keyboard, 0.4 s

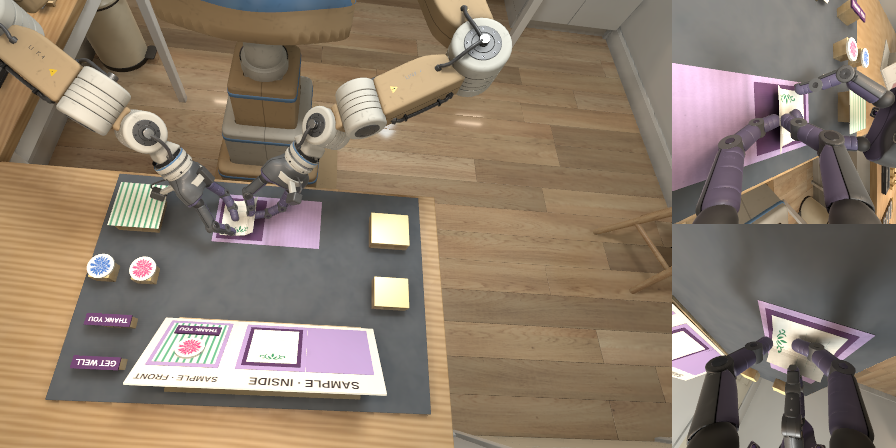R -147 688 297, 52 80 -31, 4 34 94, 21, tips 0 -21 146, 0 17 145. L -104 675 316, -58 73 -36, -79 -62 2, 0, tips 0 3 145, 0 -11 145. Base. Camera 718, 9 91 40, 100 -10 0

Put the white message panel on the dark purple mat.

R> z12 index 0 2 1 L> a1 r1 z10 thumb 0 10 1 index 0 -9 1
